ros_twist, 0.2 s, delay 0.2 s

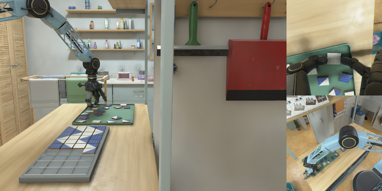R 556 678 13, 1 4 -100, 16 99 4, 36, tips 0 -31 158, 30 124 157, 0 28 160, -30 125 157. Camera 1041 -839 364, -10 98 -18, 99 10 0

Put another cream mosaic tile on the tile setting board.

twist: {linear: {x: 0.000, y: 0.000, z: 0.000}, angular: {x: 0.00, y: 0.00, z: 0.00}}
gripper: {position: 0.017}
thumb: {thumb_x: 0.000, thumb_y: 0.000, thumb_z: 0.000}
index: {index_x: 0.000, index_y: -0.017, index_z: 0.017}
middle: {middle_x: 0.000, middle_y: -0.013, middle_z: -0.009}
ring: {ring_x: 0.000, ring_y: -0.026, ring_z: 0.019}
